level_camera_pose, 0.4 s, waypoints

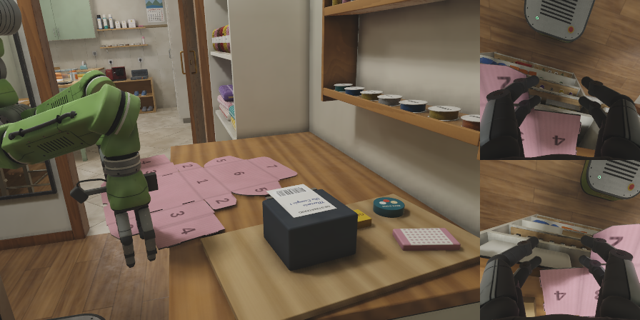R -215 352 575, 0 100 0, -41 0 91, 65, tips 19 -41 147, 18 41 147, -18 40 147, -18 -41 147. L -403 353 992, 0 100 0, -41 0 91, 65, tips 18 41 146, 18 -41 146, -18 -41 146, -18 41 146. Base. Camera 1193, -2 32 95, 100 6 0
R446588394500600500459500591065t500500500i500500500m500500500r500500500 L399588498500600500459500591065t500500500i500500500m500500500r500500500 B500500500

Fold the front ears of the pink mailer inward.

R443588405500600500469500595065m500502500 L408588514500600500469500595066
